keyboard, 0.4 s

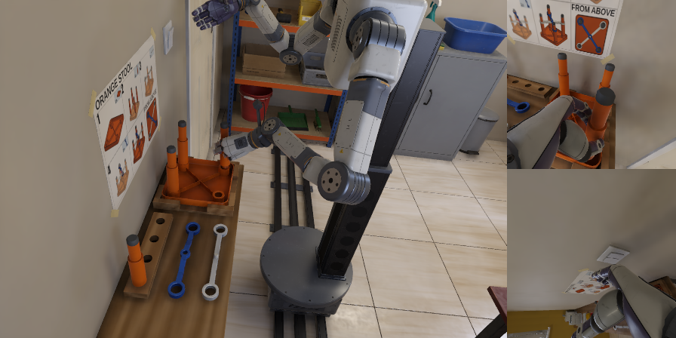R -95 294 1146, -3 -14 -99, -90 43 -3, 96, tips 15 -12 123, 21 106 124, 4 106 125, -13 107 122, -28 104 102. L -27 709 998, -30 73 61, 88 -4 47, 29, tips 18 -23 124, 24 -67 125, 6 -67 125, -10 -43 56, -22 -42 51. Base. Camera 839, 6 62 78, 99 -10 0

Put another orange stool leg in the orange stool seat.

L> a2 e14 x15
